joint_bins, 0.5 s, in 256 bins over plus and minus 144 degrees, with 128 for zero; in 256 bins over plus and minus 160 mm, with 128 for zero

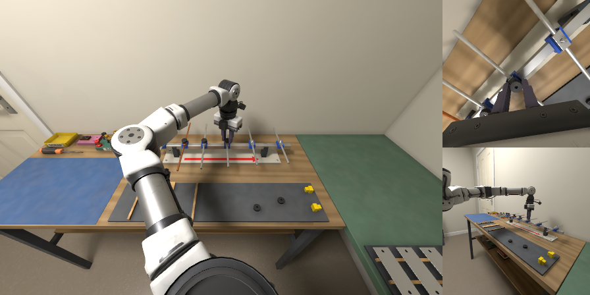R joints -40 100 88 83 80 93 -11, 818 -27 912, 0 0 -100, -55 -84 0, 25. Torso joints 569. Base. Head 0 42. Camera 254 0 1368, 74 0 -67, 0 -100 0

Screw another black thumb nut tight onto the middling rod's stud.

128 126 126 128 130 129 184 36 128 128 128 128 128 128
